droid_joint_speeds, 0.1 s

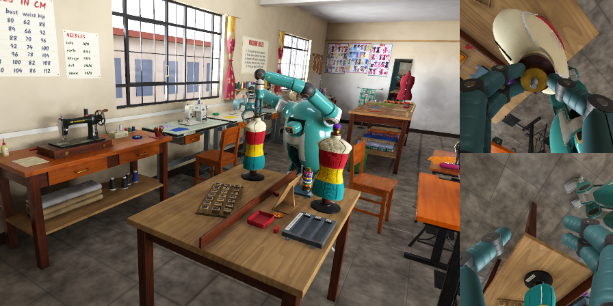R joints 111 108 -83 135 113 -90 -100, 294 -331 1071, 1 0 -100, -86 51 -1, 59, tips 0 -39 146, 12 38 146, -12 38 147. L joints 131 34 -94 49 123 -102 107, 541 55 1206, 0 0 -100, -43 -90 0, 23, tips 0 20 145, 12 -20 147, -12 -20 147. Torso joints 473. Base. Camera 1797 1561 1492, -55 -79 -27, -82 56 5

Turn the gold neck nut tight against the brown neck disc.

[0.00, 0.02, 0.00, 0.01, 0.00, 0.00, -0.01, 0.52, 0.000, 0.000, 0.000, 0.000, 0.000, 0.000, 0.000, 0.000, 0.000, 0.03, 0.00, -0.03, 0.02, 0.03, 0.00, -2.01, 0.93, 0.000, 0.000, 0.000, 0.000, 0.000, 0.000, 0.000, 0.000, 0.000, 0.000, 0.000, 0.000, 0.00]
